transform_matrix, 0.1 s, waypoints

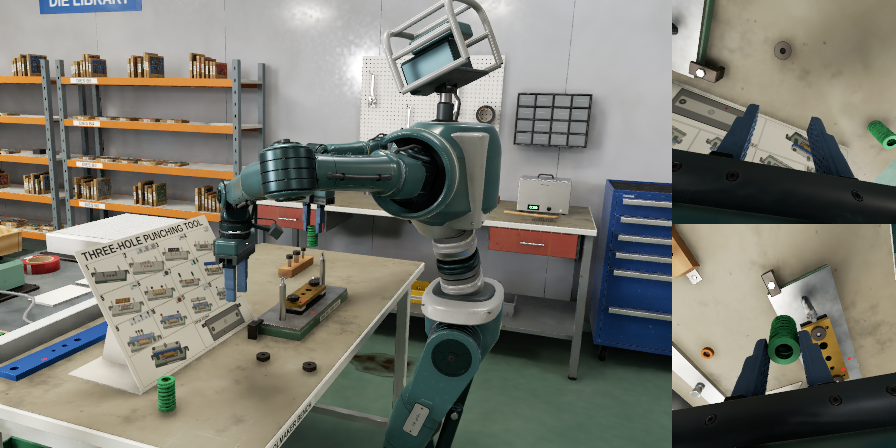R 412 -148 204, 1 3 -100, -98 20 -1, 31. L 392 312 159, 0 0 -100, -16 99 0, 52. Base. Camera -210 1334 561, 34 -92 -21, -94 -35 2
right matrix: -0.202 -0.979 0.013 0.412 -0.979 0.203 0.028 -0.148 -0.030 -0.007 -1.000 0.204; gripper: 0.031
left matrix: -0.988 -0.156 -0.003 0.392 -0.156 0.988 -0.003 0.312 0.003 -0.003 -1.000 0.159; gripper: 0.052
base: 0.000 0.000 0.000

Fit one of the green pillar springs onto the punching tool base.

right matrix: -0.094 -0.996 0.001 0.392 -0.995 0.094 0.029 -0.140 -0.029 0.002 -1.000 0.208; gripper: 0.000
left matrix: -0.973 -0.229 -0.002 0.395 -0.229 0.973 -0.004 0.346 0.003 -0.003 -1.000 0.153
